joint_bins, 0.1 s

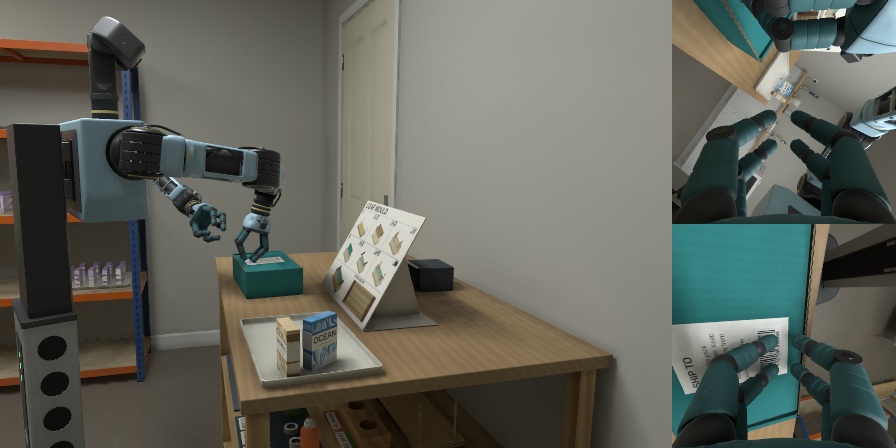R joints 83 8 -99 70 102 -81 -103, 446 28 96, -26 8 -96, -92 28 27, 13, tips 18 -14 131, 19 15 131, -19 15 131, -19 -14 131. L joints 98 61 -132 128 14 21 -102, 334 15 189, 0 -96 -28, 50 -24 83, 14, tips 18 14 131, 19 -16 131, -19 -15 131, -19 15 131. Torso joints 780. Base. Camera -249 -1319 414, 60 79 -14, 79 -61 1

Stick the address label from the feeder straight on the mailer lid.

128 128 128 128 128 128 128 43 128 127 128 128 128 128 128 129 128 128 127 128 128 128 128 128 128 128 128 33 128 129 128 128 127 128 128 127 128 128 129 128 128 128 128 128
